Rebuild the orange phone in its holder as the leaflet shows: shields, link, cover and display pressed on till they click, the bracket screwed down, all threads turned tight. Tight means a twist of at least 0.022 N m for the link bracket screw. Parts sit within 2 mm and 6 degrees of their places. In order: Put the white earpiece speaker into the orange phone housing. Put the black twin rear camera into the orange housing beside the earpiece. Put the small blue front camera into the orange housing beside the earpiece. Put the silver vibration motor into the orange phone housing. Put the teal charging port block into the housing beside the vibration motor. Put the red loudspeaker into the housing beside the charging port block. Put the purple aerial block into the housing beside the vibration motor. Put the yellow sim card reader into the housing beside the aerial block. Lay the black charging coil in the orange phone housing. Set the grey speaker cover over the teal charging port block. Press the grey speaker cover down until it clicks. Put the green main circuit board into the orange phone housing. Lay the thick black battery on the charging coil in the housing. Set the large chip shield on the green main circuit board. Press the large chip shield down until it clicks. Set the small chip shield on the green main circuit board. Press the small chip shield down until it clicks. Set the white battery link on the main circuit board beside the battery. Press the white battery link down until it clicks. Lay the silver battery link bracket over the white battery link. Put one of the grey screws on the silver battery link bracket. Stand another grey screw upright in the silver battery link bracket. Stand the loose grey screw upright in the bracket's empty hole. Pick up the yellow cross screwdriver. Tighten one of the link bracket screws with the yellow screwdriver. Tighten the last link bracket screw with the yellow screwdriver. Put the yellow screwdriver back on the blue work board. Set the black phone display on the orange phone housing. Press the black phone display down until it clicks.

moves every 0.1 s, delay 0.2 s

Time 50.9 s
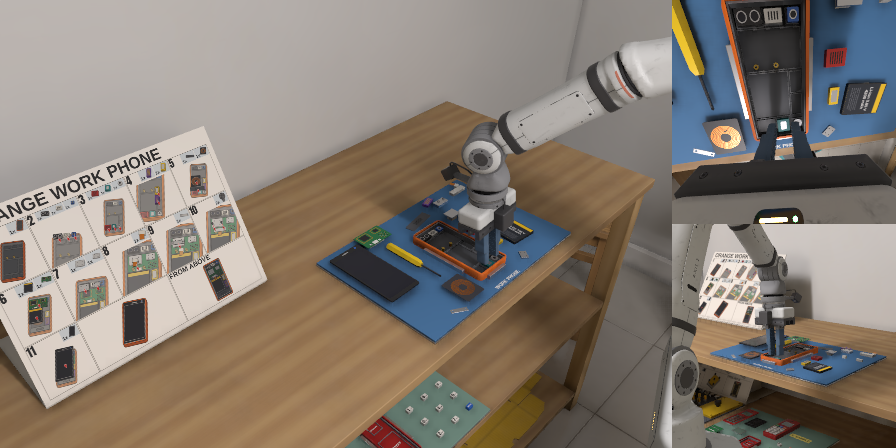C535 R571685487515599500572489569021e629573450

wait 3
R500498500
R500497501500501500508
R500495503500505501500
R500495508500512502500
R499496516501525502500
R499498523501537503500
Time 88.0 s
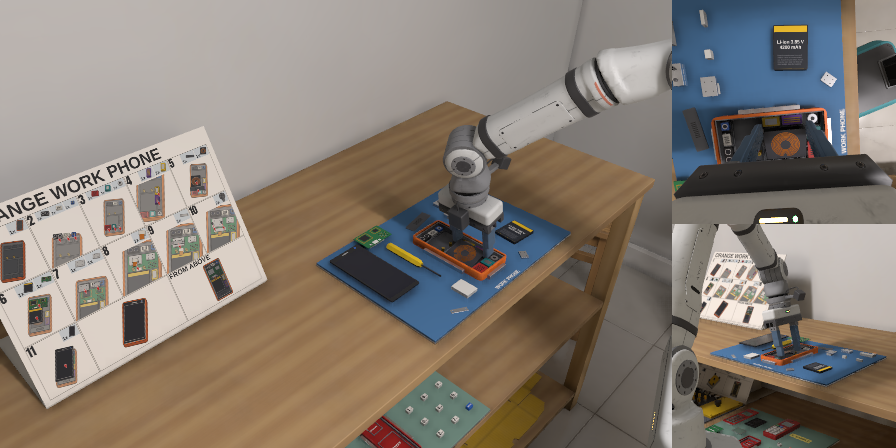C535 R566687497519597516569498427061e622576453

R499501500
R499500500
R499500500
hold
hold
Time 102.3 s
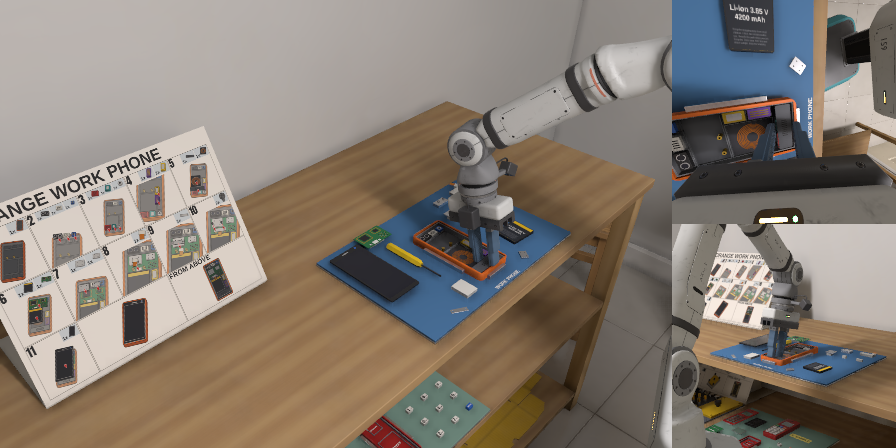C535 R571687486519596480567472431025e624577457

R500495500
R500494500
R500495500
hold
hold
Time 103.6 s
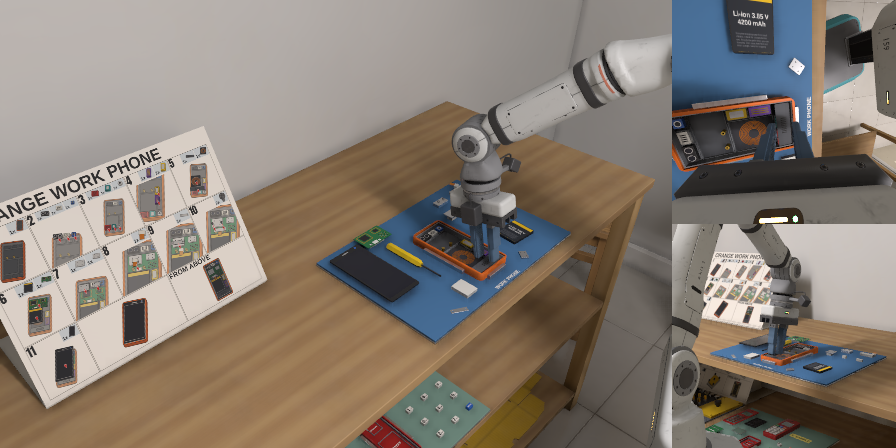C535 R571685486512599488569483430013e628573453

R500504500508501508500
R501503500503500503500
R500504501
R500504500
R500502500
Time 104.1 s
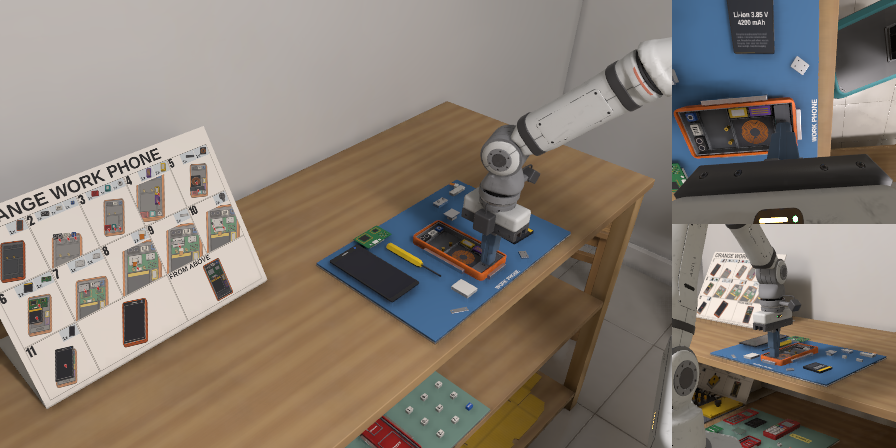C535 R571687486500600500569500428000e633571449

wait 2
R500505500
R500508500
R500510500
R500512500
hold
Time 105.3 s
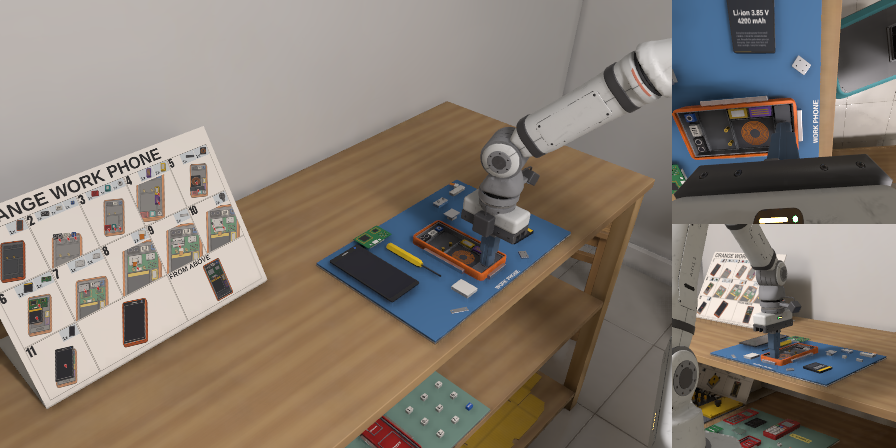C535 R571688486500600501569501428000e633571449

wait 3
R500499499
R500496500500500500540
R495491502500500500540
R489489505500500500540
R476491510500500500540
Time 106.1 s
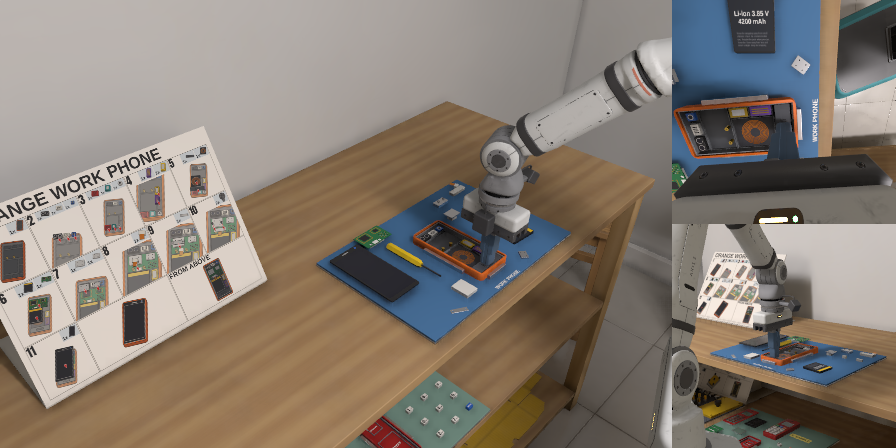C535 R571686486500600501569500428000e634570449

R466494515500500500540
R458498518
R455500519
R454500520
R455500520
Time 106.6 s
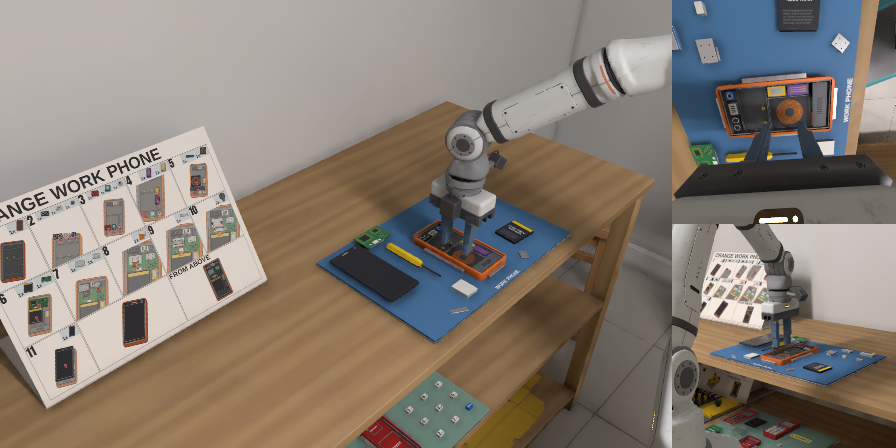C535 R552683494501600500569500428047e622577455

R455500520
R455501519
R457502518
R461503517
R472505512
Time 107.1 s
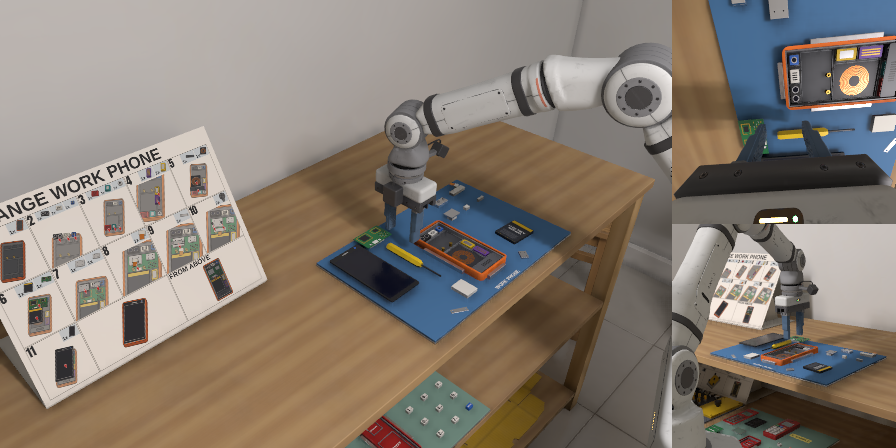C535 R528683505501600500569500428051e604592463

R483507507
R493506503
R498505502
hold
R500501500
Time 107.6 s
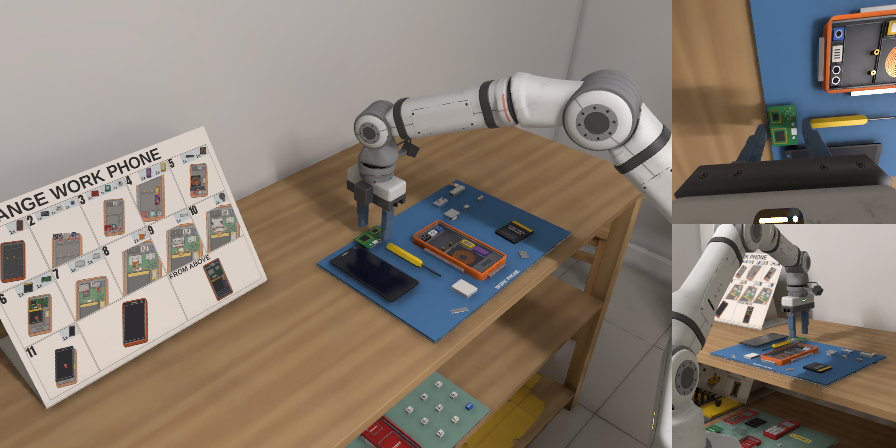C535 R519686509500600500569500428051e598601467

hold
hold
hold
R501500500
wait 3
R500502500
R500505500
R500506499
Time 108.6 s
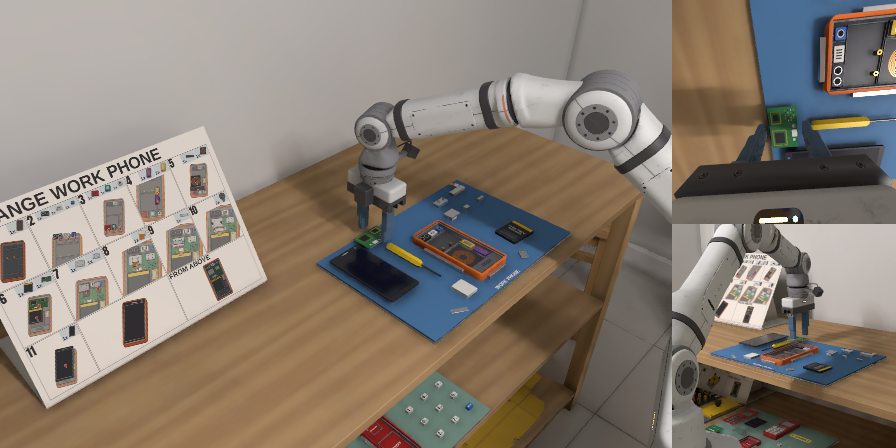C535 R519687509500600500569500428051e598601467

R500504499
R500502500
R500502500
hold
hold
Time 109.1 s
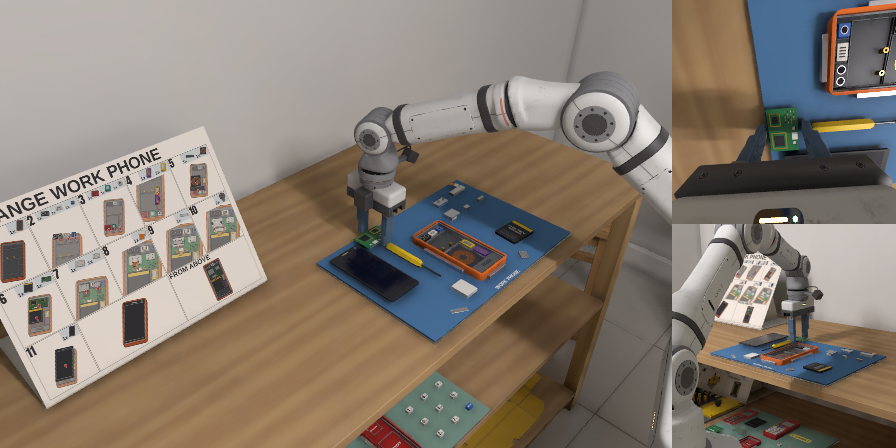C535 R519689509500600500569500428051e597601467

R500499500500499500489
hold
hold
hold
hold
hold
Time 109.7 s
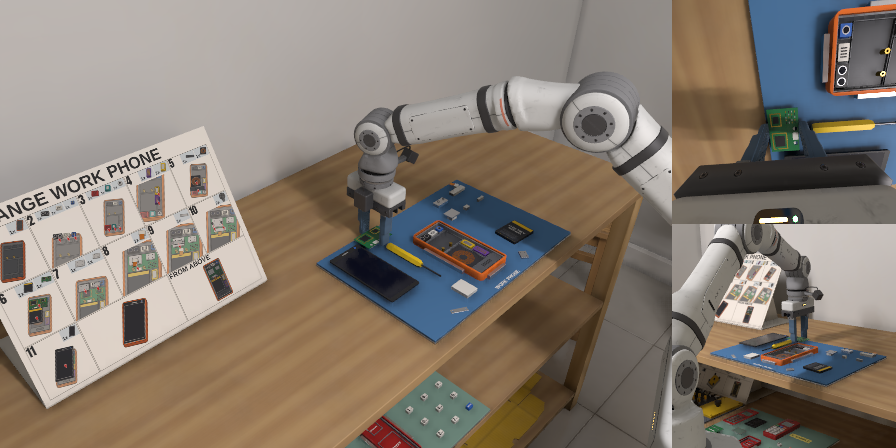C535 R519689509500600500570500429042e597601467

R501496500
R501492500
R506488500501500500500
R513487499502500500500
R526488497505500500500
R537490495508500500500
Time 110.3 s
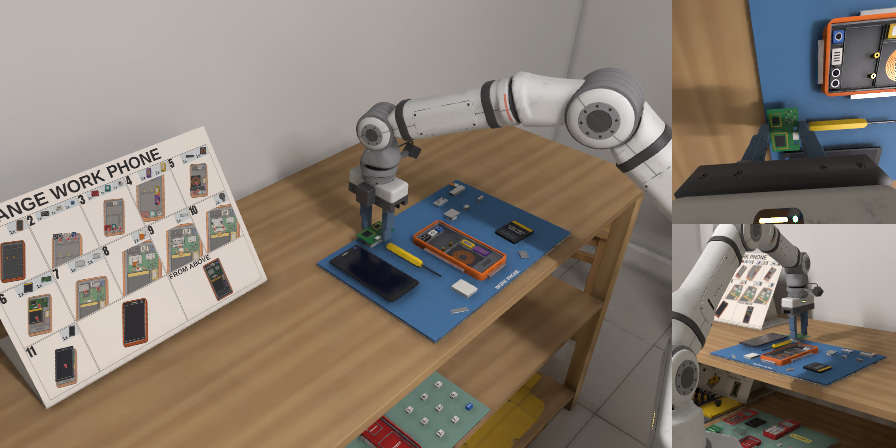C535 R522685509500600502570501429042e600598466

R544494494510499500500
R547498494511499500500
R546500495510499500500
R542500495509499500500
R530503496506500500500
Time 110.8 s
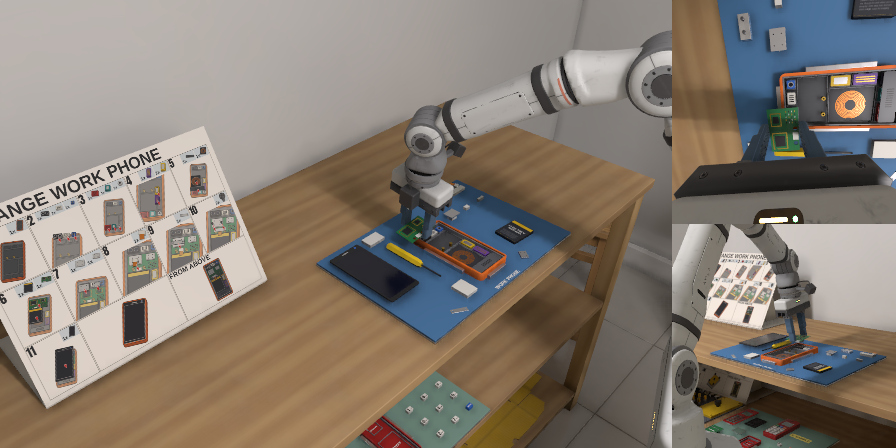C535 R542683506500598518571513430042e613583458

R518505497504500500500
R508505500
R503504500
hold
hold
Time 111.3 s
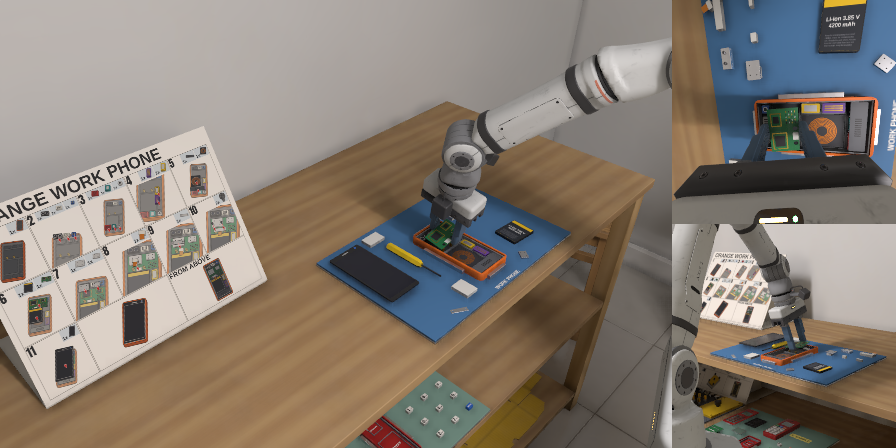C535 R554685505499597526571519432042e623576453

hold
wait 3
R500502500
R500505500
R500505500
hold
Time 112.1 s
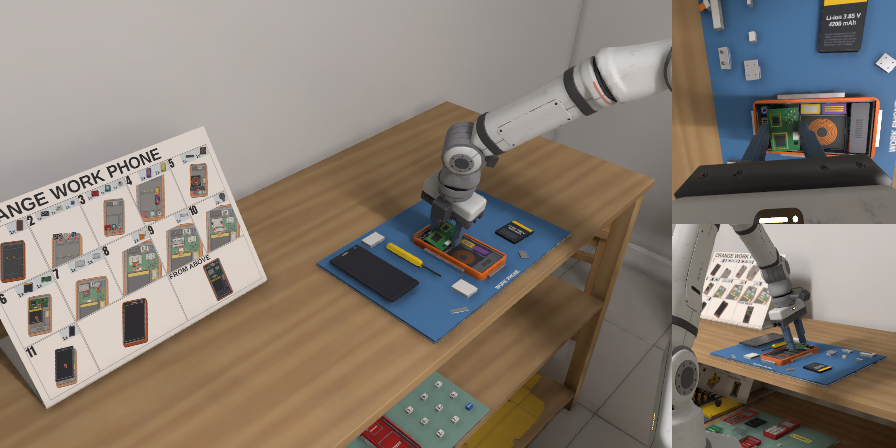C535 R554686505499597526571519432042e622577453

R500501500
R500501501
R500500502
R500500502
R501502501496500502500
R501503500492500505500
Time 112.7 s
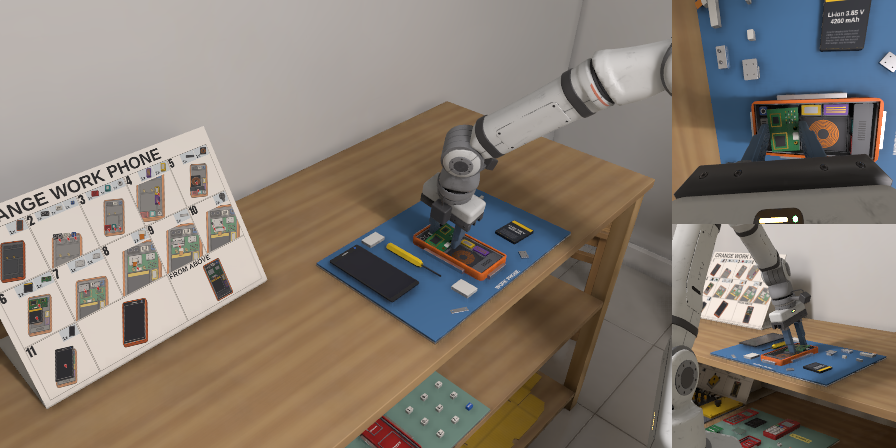C535 R554687505499597526571519432042e621577454

R501503501490501507500
R500503500491501507500
R500503500493500502500
R500503500494500498500
R500502500497500497500
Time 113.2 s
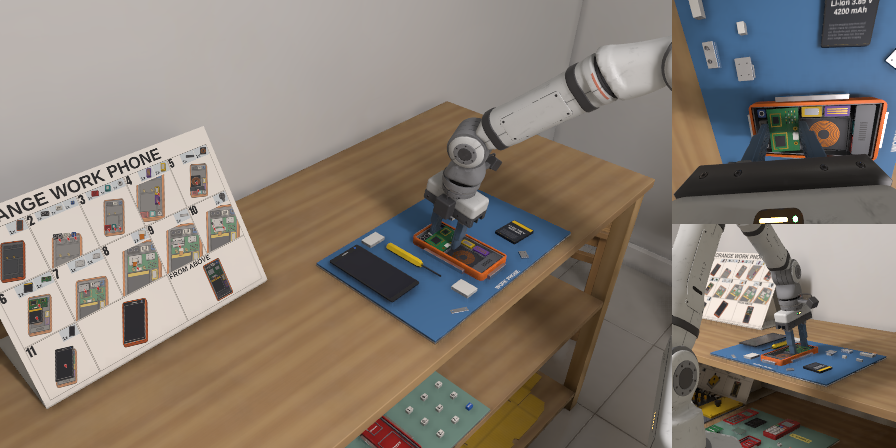C535 R554688505491599513569516429042e624577457

R500502500
hold
R500501500500500500500
hold
R500501500500500500503
hold
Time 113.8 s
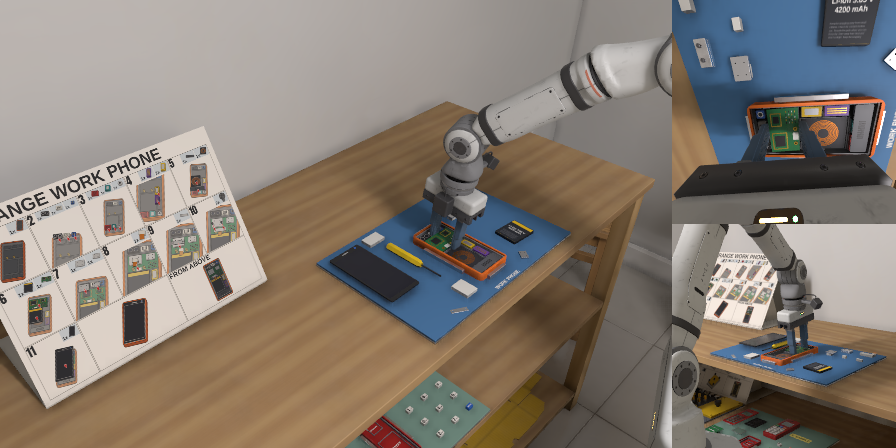C535 R554689505493599508570510429042e622578458

hold
R500500500
R500499500
R500497500
R500495500
R500494500
R500495500
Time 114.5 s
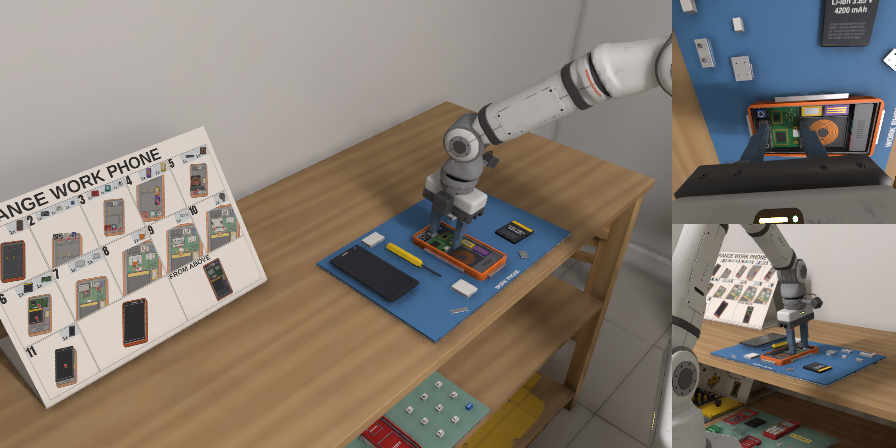C535 R554687505493599508570510429045e623578458

hold
hold
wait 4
R501498500
R501496500500499500525
R505493500500495500500
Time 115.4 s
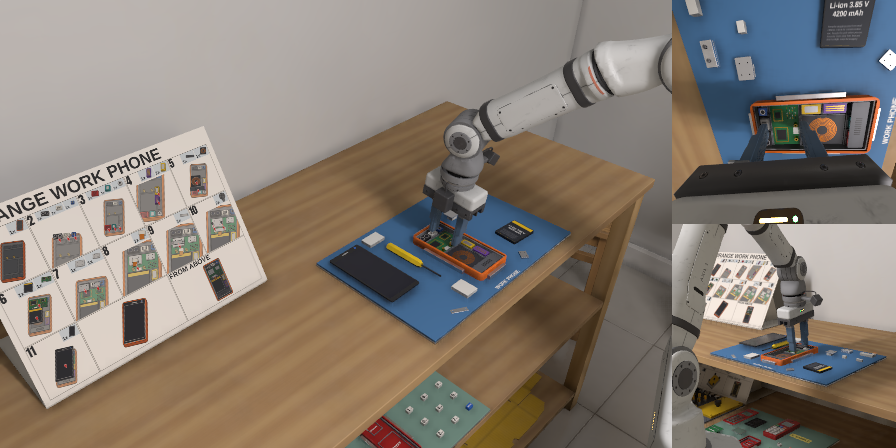C535 R554686505493599508570510429045e623577458

R511493501500488499500
R523494502499477498500
R533497503498466498500
R541499504498458497500
R544499504499454497500
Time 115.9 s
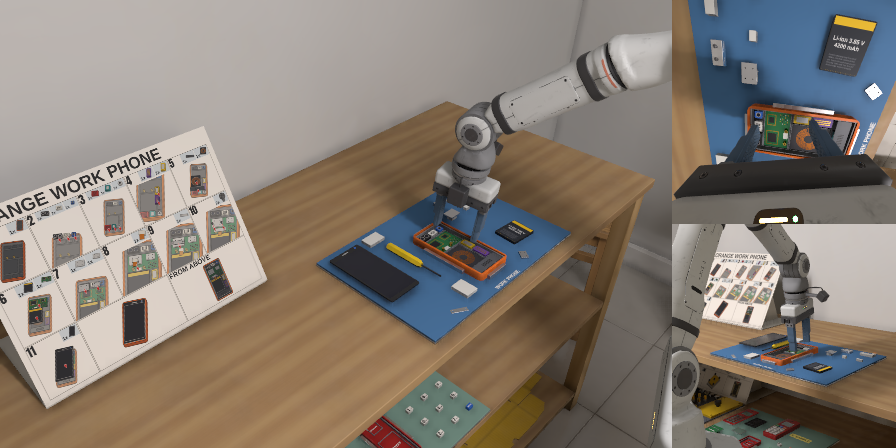C535 R563683506493600504589508455070e630574457

R545499504500453497500
R545500503500453496500
R542501503501456496500
R537503504501460496500
R527505503501471497500
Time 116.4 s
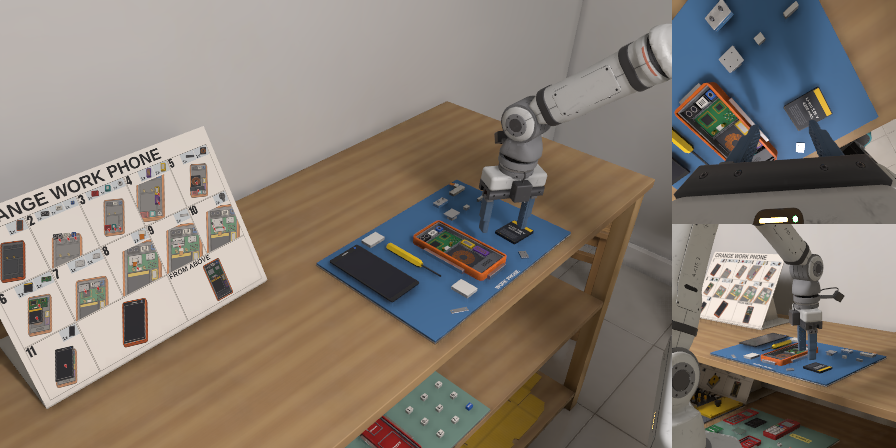C535 R586683508497600499593503537070e641570455

R516508501501482498500
R507508500500492499500
R503506500
R500503501500500500500
R500501500
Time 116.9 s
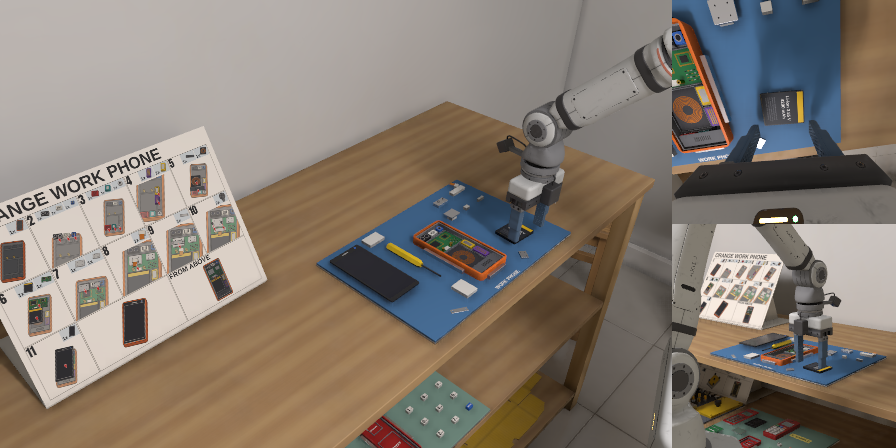C535 R595687508500600499578500563070e643569455

hold
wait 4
R500502500
R500505500
R500506500500501500500
R500505500
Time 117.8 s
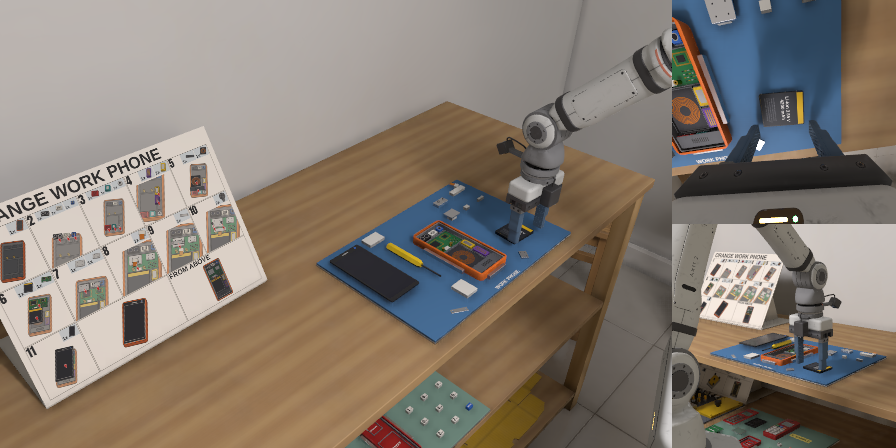C535 R595687509500600500578500563070e643569456

R500503500
R500502500
hold
hold
R500500500500500500490
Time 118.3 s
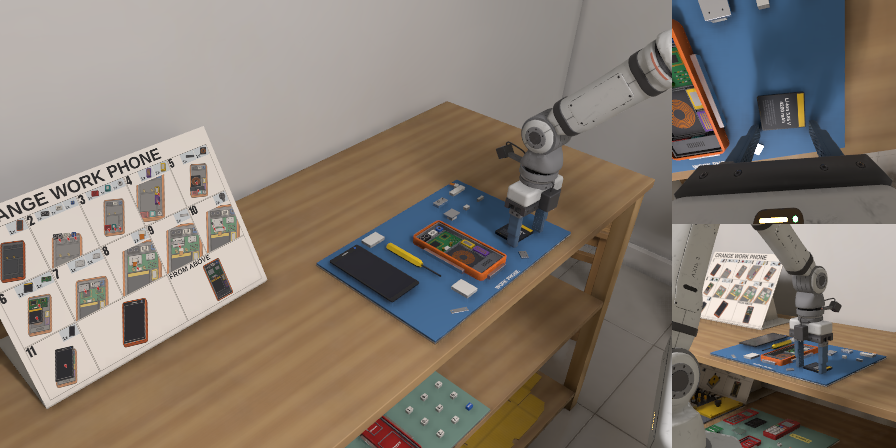C535 R594690509500600500578500562070e642570457

hold
hold
hold
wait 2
R500496500
R499491500
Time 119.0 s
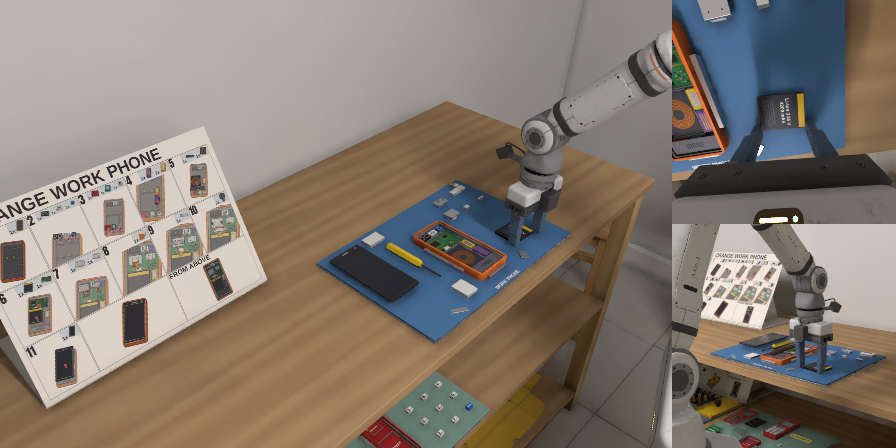C535 R594690509500600500578500562062e642570457

R497487499500495500500
R493485497500489500500
R487487495499479499500
R482490492498469499500
R477495491498462498500
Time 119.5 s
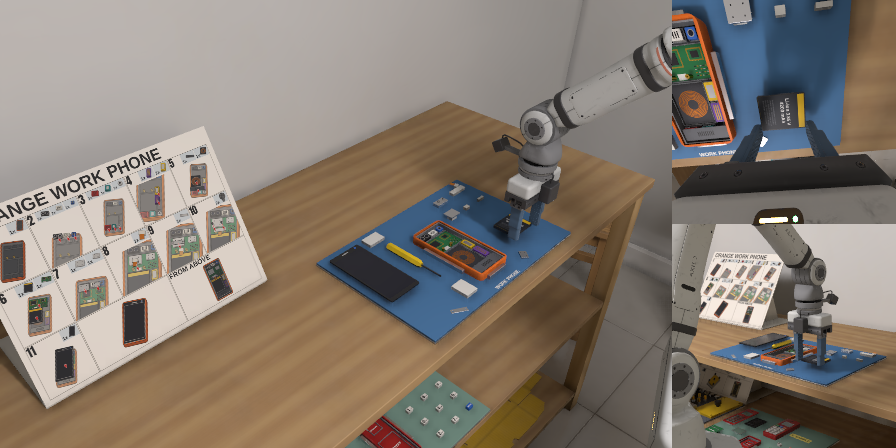C535 R592684508500600500570500571062e643569455

R476498490498458498500
R475500490498457498500
R475500490498458498500
R475500490499458498500
R476500490500458498500
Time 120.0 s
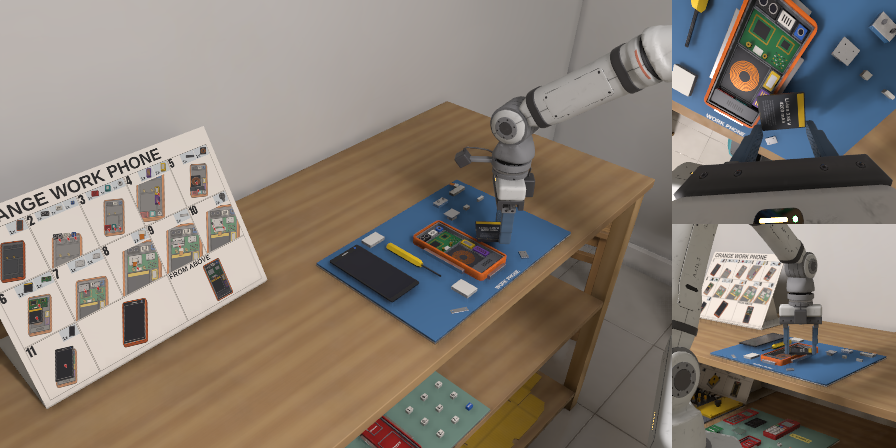C535 R579682502506600497497503600062e635572455

R477500490500460498500
R479501491500464499500
R485504494500474499500
R491506496500484499500
R496506498500493500500
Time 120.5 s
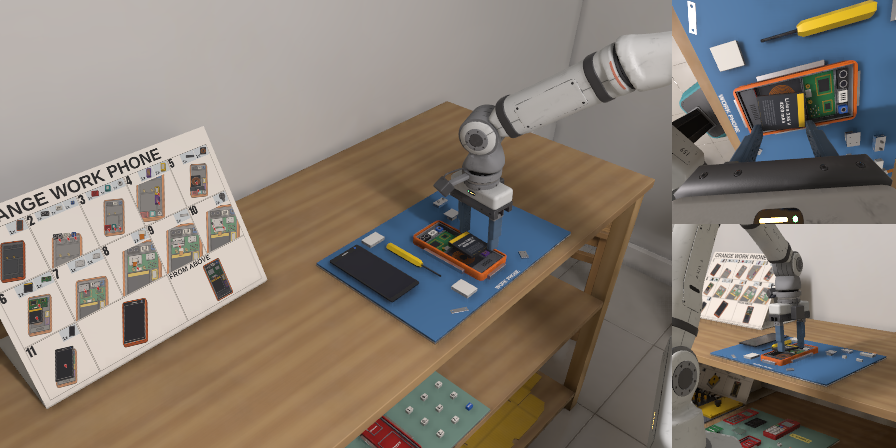C535 R568683498509600502438504578062e629574454

R499505499
hold
hold
hold
hold
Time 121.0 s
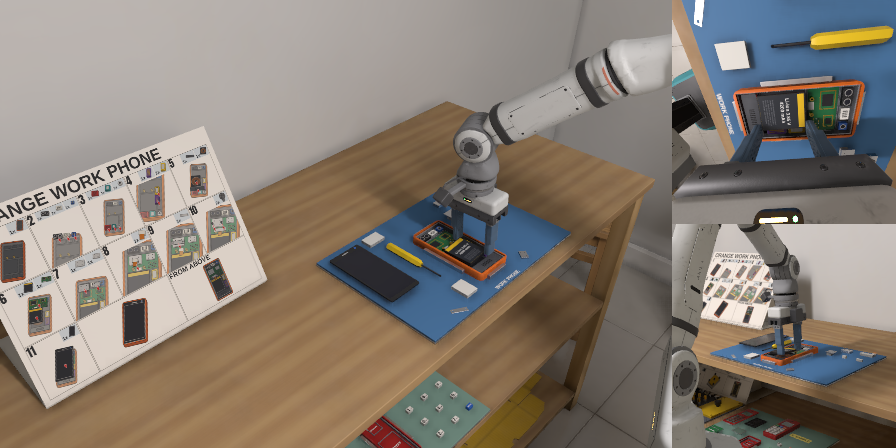C535 R566685497509600503431504572062e626575455

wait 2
R500502500
R500505500
R500505500
R500503500
R499501500
hold
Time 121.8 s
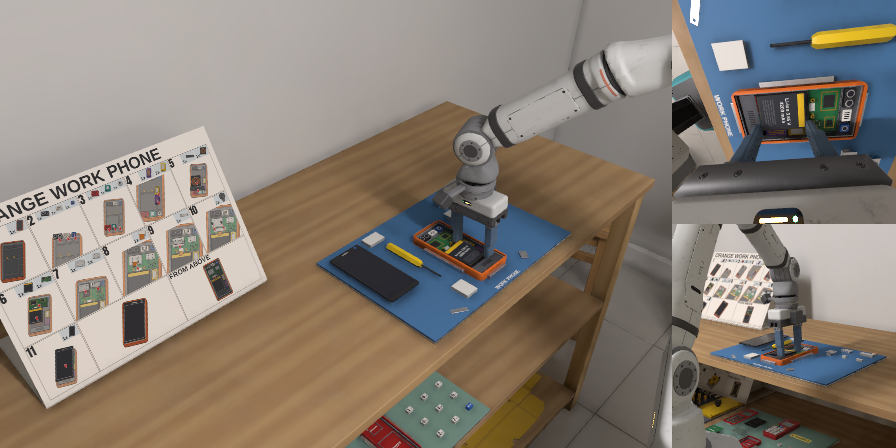C535 R566687497509600503431504572062e626575455

R498500500
hold
hold
R500500500
hold
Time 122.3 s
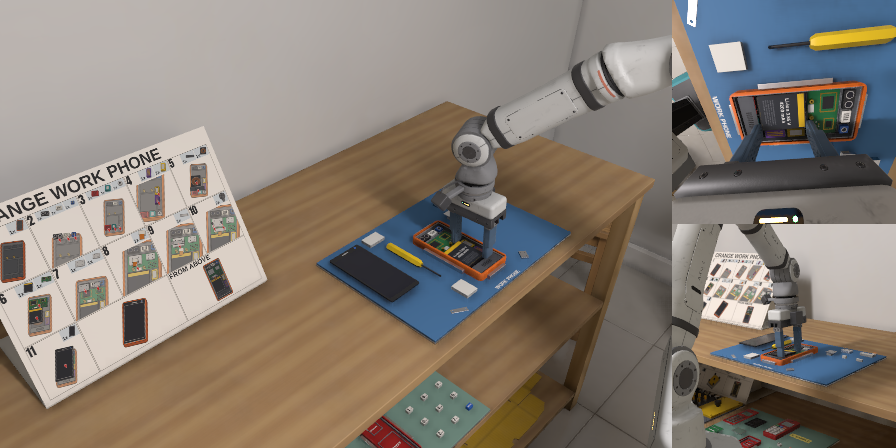C535 R566687497509600503431504572062e625576455

hold
R500500500500500500503
hold
R500499500
R500498500
R500497500
R500495500
R500494500
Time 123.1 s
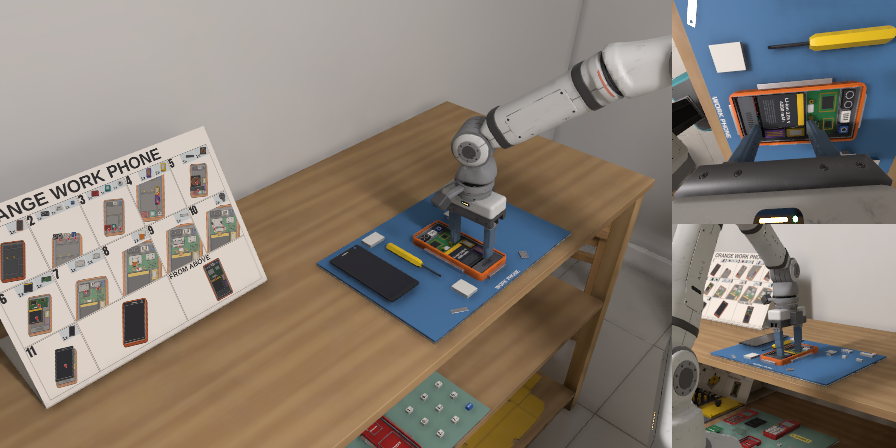C535 R566687497509600503431504572065e625576455

R500495500
R500496500
hold
hold
hold
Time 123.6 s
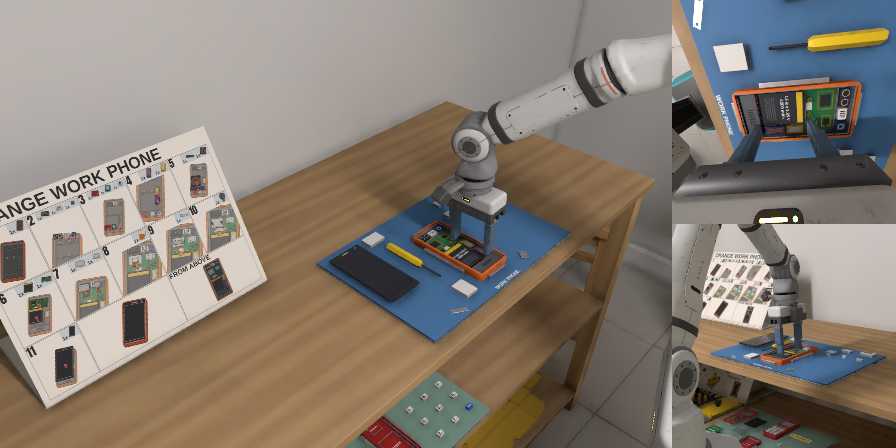C535 R565685497509600503431504572065e626575455

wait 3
R500499500
R500498501500501500471
R500496504500505500500
R499496508500512501500
R498497517500525502500
R497499525500537502500
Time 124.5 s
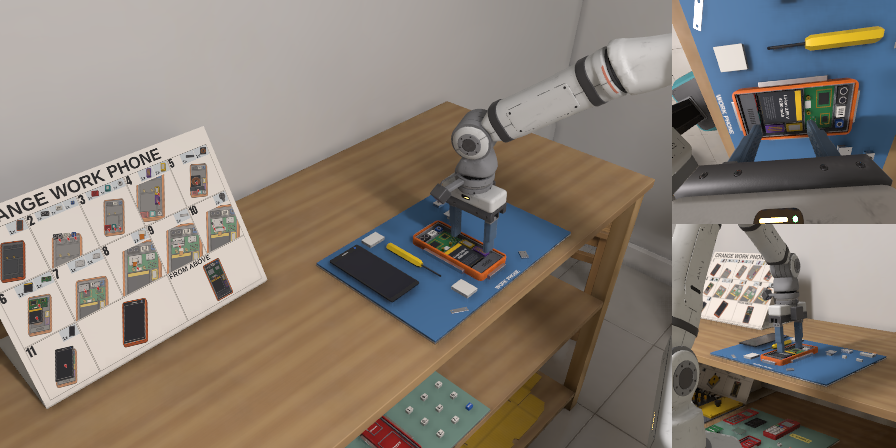C535 R565684498509600503435504576057e626575455

R496500531500544502500
R495500533500548503500
R495500534501549503500
R495500534502549503500
R496501531502546502500
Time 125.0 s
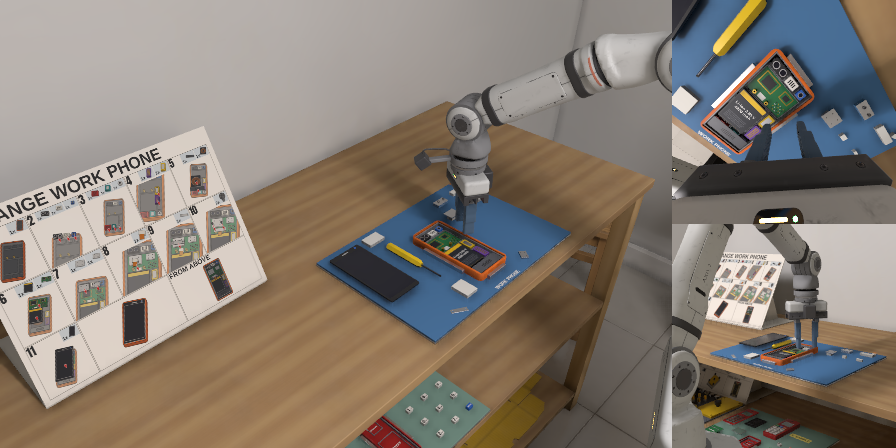C535 R563683513505600497504503600036e624580465

R496501528502542502500
R497504521502531501500
R498506513502519501500
R499506505
R500504501501502500500
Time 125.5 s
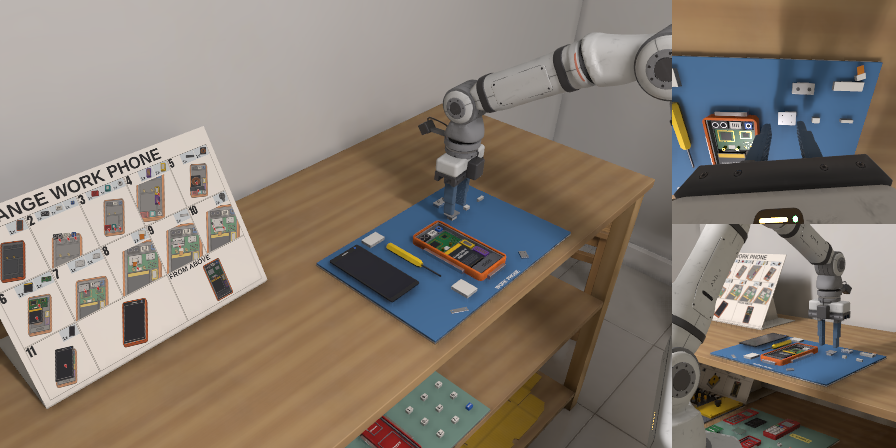C535 R561684527501600499566501575036e622584471

hold
R500501500500500500500
hold
hold
hold
hold
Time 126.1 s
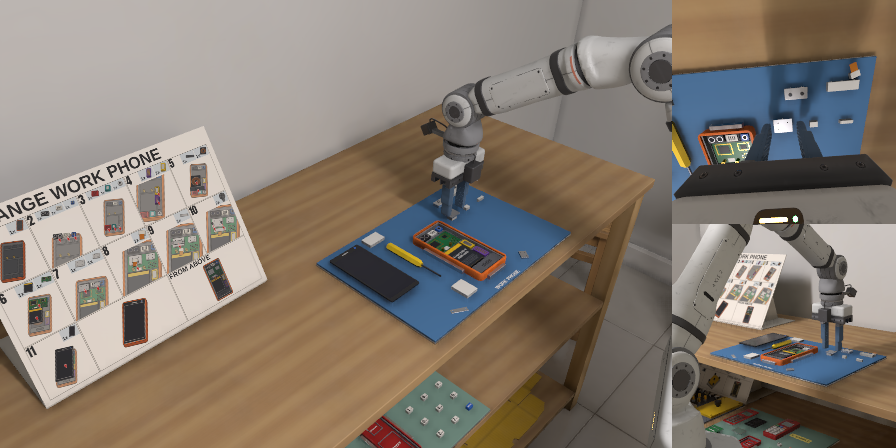C535 R561686528500600500572500570036e621584472

hold
R500502499
R500505499
R500506499
R500504500
R500502500
R500501500
hold
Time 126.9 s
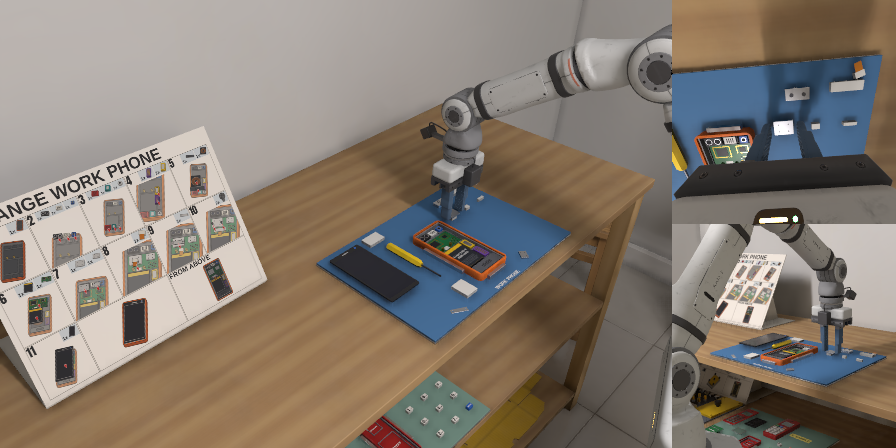C535 R561688528500600500572500570036e621585472

R500500500500501500491
hold
R500500500500500500500
hold
hold
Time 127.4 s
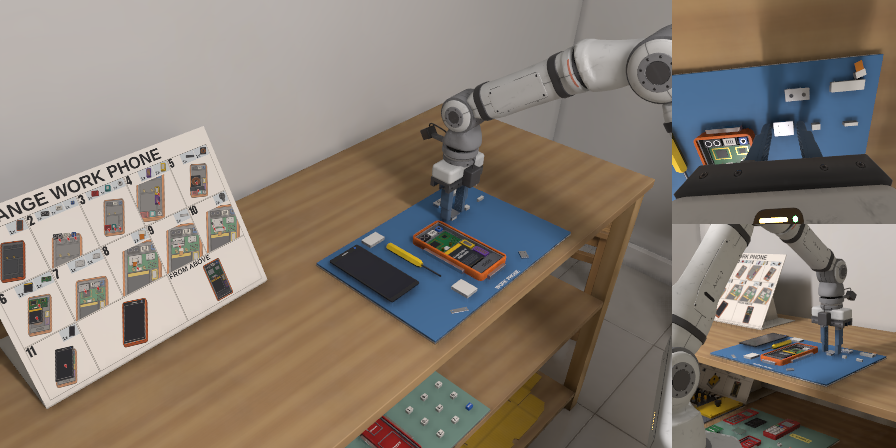C535 R561689528500600500572500569029e621585473

hold
R500496499
R500493499
R498489494
R495487488
R489488475
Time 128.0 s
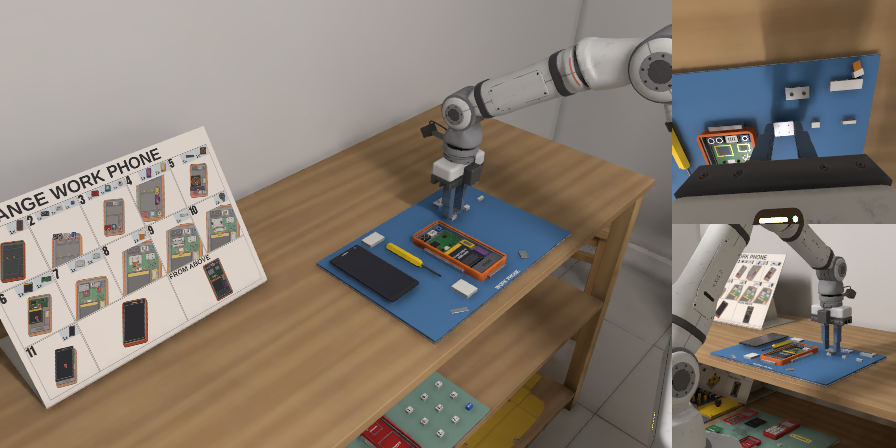C535 R561686527500600500572500569028e621584471

R484492464
R482498458
R483503460
R487508471
R492510482
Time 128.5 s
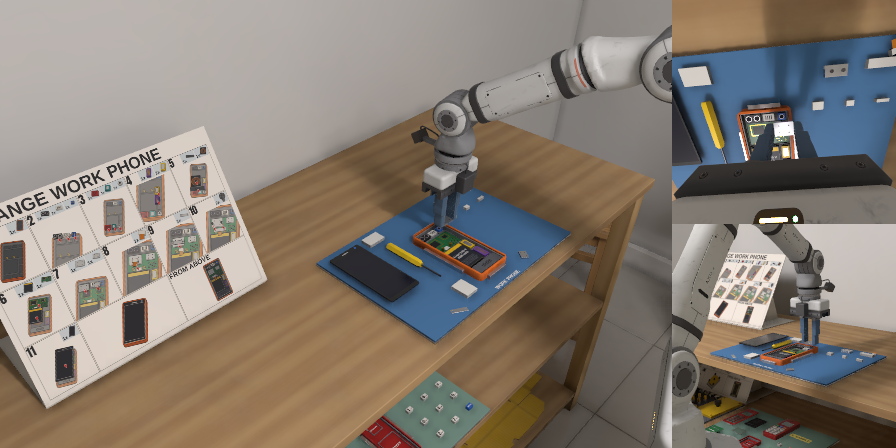C535 R553683509500600500572500569028e620581462

R497510492
R499508497
hold
hold
hold
